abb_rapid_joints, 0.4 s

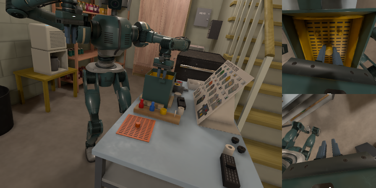R joints 134 72 -105 119 -65 107 20, 335 -315 316, 0 0 -100, 49 -87 0, 18. L joints 85 44 -84 109 -94 93 4, 433 169 139, 1 0 -100, -87 -49 -1, 21. Torso joints 339. Base. Camera 1189 -431 433, -78 49 -39, 48 87 13
T_ROB_R: MoveAbsJ [134.4,72.2,-105.5,119.3,-64.9,106.8,19.7], vmax, fine, tool0;
T_ROB_R: g_MoveTo 17.9;
T_ROB_L: MoveAbsJ [84.6,44.4,-84.5,109.3,-93.5,92.5,3.8], vmax, fine, tool0;
T_ROB_L: g_MoveTo 21.1;
Set_torso [338.6];
Set_base [0.0,0.0,0.0];

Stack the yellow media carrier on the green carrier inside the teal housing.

T_ROB_L: MoveAbsJ [79.6,44.2,-87.1,108.4,-98.9,87.7,3.5], vmax, fine, tool0;
T_ROB_L: g_MoveTo 12.9;
Set_base [0.0,0.1,0.0];
